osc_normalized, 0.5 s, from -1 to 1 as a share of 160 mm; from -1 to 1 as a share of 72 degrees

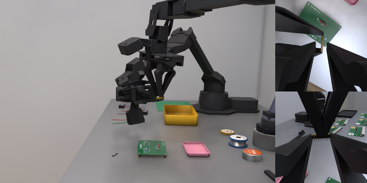R 338 61 146, -52 85 -8, 85 52 -3, 22. L 337 73 166, 2 -5 -100, -53 85 -6, 13. Camera 374 819 289, 2 -99 -16, -100 -3 2

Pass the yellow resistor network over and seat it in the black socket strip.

[0.004, 0.004, 0.008, 0.002, 0.004, -0.005, 0.64, -0.005, -0.005, -0.018, -0.004, 0.004, 0.000, 0.59]
